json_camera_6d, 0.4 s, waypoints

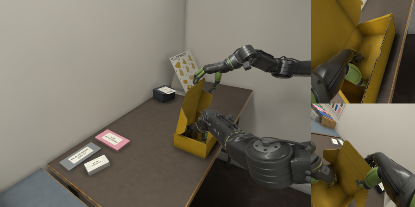R 218 -73 850, -33 81 48, -94 -35 -6, 56, tips 15 12 124, 21 83 125, 4 82 125, -13 82 122, -27 84 109. L 204 182 883, 3 88 47, 22 45 -86, 71, tips 15 -3 125, 21 -89 125, 4 -90 126, -12 -90 121, -28 -91 109. Base. Camera 1396, -4 -88 -46
{"right": {"position": [0.218, -0.073, 0.850], "rotation": [-0.119, 0.464, -0.878, -0.936, -0.348, -0.057], "gripper": 0.056, "thumb": [0.015, 0.012, 0.124], "index": [0.021, 0.083, 0.125], "middle": [0.004, 0.082, 0.125], "ring": [-0.013, 0.082, 0.122], "little": [-0.027, 0.084, 0.109]}, "left": {"position": [0.204, 0.182, 0.883], "rotation": [0.974, -0.135, 0.180, 0.222, 0.453, -0.863], "gripper": 0.071, "thumb": [0.015, -0.003, 0.125], "index": [0.021, -0.089, 0.125], "middle": [0.004, -0.090, 0.126], "ring": [-0.012, -0.090, 0.121], "little": [-0.028, -0.091, 0.109]}, "base": [0.000, 0.000, 0.000]}

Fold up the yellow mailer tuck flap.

{"right": {"position": [0.263, -0.048, 0.829], "rotation": [-0.117, 0.463, -0.879, -0.938, -0.343, -0.056], "gripper": 0.055, "thumb": [0.015, 0.011, 0.124], "index": [0.021, 0.080, 0.125], "middle": [0.004, 0.082, 0.125], "ring": [-0.013, 0.082, 0.122], "little": [-0.027, 0.084, 0.109]}, "left": {"position": [0.205, 0.190, 0.884], "rotation": [0.975, -0.137, 0.177, 0.220, 0.441, -0.870], "gripper": 0.069, "thumb": [0.014, -0.004, 0.124], "index": [0.021, -0.089, 0.125], "middle": [0.004, -0.088, 0.126], "ring": [-0.012, -0.090, 0.121], "little": [-0.028, -0.091, 0.109]}, "base": [0.000, 0.000, 0.000]}
